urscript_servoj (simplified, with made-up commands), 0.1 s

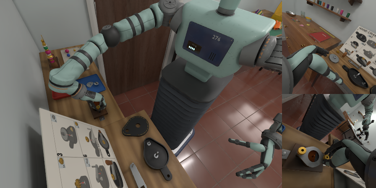R joints 72 36 -61 46 152 -122 -74, 531 -193 61, 0 1 -100, -74 67 1, 12, tips 11 26 105, 20 51 105, 4 50 105. L joints -51 83 19 144 1 -31 172, 341 324 153, 54 -71 -45, -72 -67 19, 81, tips 13 10 103, 18 -89 104, 3 -89 105. Torso joints 274. Base. Camera 682 184 601, -50 -42 -76, -71 70 8
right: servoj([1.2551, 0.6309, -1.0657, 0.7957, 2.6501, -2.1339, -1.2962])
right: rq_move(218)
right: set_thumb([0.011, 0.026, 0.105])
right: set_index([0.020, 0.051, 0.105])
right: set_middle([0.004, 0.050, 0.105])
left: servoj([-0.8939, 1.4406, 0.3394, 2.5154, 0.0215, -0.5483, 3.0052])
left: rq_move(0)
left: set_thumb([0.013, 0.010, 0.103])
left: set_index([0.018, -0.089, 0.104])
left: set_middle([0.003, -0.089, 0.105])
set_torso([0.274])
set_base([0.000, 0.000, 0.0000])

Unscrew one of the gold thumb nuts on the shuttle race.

right: servoj([1.1979, 0.7168, -1.0338, 0.9441, 2.5687, -1.9279, -1.1711])
right: rq_move(212)
right: set_thumb([0.011, 0.026, 0.104])
right: set_index([0.020, 0.054, 0.105])
right: set_middle([0.004, 0.053, 0.105])
left: servoj([-0.8946, 1.4403, 0.3398, 2.5177, 0.0215, -0.5501, 3.0051])
set_base([0.000, 0.000, 0.0005])
